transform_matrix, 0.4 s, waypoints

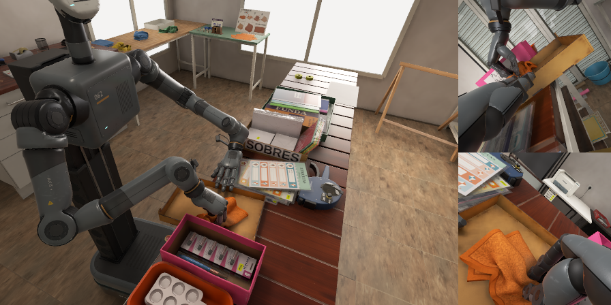R 534 -156 972, 1 1 -100, 100 -5 1, 1, tips 20 39 122, 24 58 127, 6 53 127, -13 47 120. L 509 62 919, 4 -34 -94, -4 94 -35, 28, tips 58 -103 74, 33 -142 97, 6 -153 101, -22 -145 96. Base. Camera 685 -645 1662, -18 76 -63, 96 27 4
right matrix: 0.052 0.999 0.006 0.534 0.999 -0.052 0.010 -0.156 0.011 0.005 -1.000 0.972; gripper: 0.001; thumb: 0.020 0.039 0.122; index: 0.024 0.058 0.127; middle: 0.006 0.053 0.127; ring: -0.013 0.047 0.120
left matrix: -0.998 -0.044 0.036 0.509 -0.054 0.937 -0.344 0.062 -0.018 -0.346 -0.938 0.919; gripper: 0.028; thumb: 0.058 -0.103 0.074; index: 0.033 -0.142 0.097; middle: 0.006 -0.153 0.101; ring: -0.022 -0.145 0.096
base: 0.000 0.000 0.000

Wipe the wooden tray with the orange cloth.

right matrix: 0.053 0.999 0.010 0.616 0.999 -0.053 0.010 -0.162 0.010 0.010 -1.000 0.970; gripper: 0.000; thumb: 0.021 0.066 0.108; index: 0.022 0.028 0.114; middle: 0.006 0.038 0.119; ring: -0.012 0.048 0.120
left matrix: -0.998 -0.057 0.023 0.511 -0.062 0.947 -0.314 0.067 -0.003 -0.315 -0.949 0.909; gripper: 0.013; thumb: 0.059 -0.103 0.074; index: 0.031 -0.135 0.105; middle: 0.006 -0.152 0.102; ring: -0.021 -0.139 0.102
